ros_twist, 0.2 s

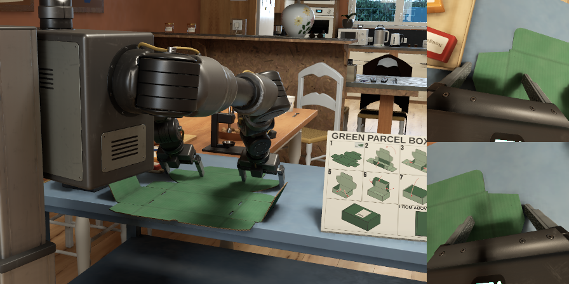R 789 -58 819, 61 20 -76, 26 -97 -4, 110. L 721 196 818, 63 14 -76, 26 -96 3, 110. Base. Camera -698 -875 1314, 81 55 -22, 56 -83 2

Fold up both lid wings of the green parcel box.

right_twist: {linear: {x: -0.010, y: 0.023, z: 0.013}, angular: {x: 0.02, y: 0.02, z: 0.00}}
right_gripper: {position: 0.110}
left_twist: {linear: {x: 0.007, y: -0.023, z: 0.009}, angular: {x: -0.02, y: 0.01, z: -0.01}}
left_gripper: {position: 0.110}
cmd_vel: {linear: {x: 0.000, y: 0.000}, angular: {z: 0.00}}
